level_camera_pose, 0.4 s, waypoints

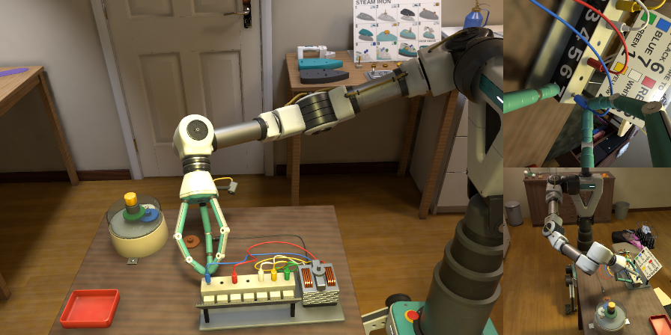R -117 634 575, 10 66 -74, -2 -75 -67, 29, tips 0 -47 199, 8 3 196, -6 4 196. Camera 719, -2 56 83, 100 4 0
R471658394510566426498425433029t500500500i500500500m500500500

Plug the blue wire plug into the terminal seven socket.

R471661394510566426498426433015i491499497m509498497
